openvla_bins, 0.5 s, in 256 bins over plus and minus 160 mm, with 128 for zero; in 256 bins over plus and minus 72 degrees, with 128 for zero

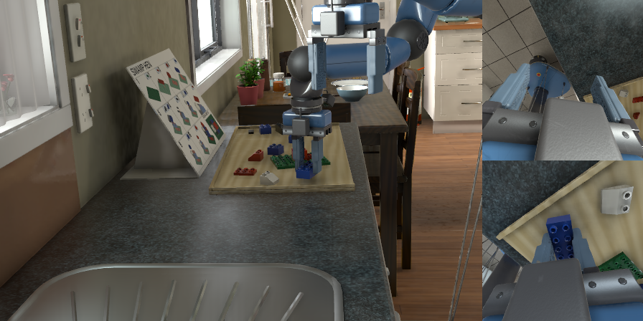R 146 13 1471, 5 96 26, -89 -7 46, 30. L 166 -122 1068, 6 96 26, -75 -13 65, 94. Base. Camera 1342, -6 -96 -26

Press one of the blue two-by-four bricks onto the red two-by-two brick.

124 91 197 131 186 144 0 128 128 128 128 128 128 255 128 128 128
